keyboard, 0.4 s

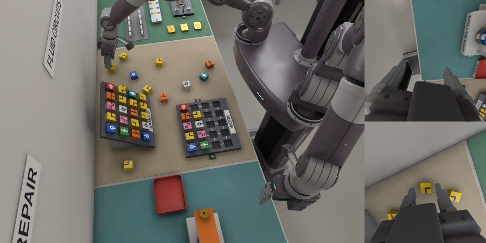R -342 811 847, -26 97 2, 8 0 100, 50. L 254 701 195, 0 100 1, -100 0 9, 94. Base. Camera 868, -2 84 54, 100 2 0

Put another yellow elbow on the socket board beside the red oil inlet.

R> f18 s1 e5 x8
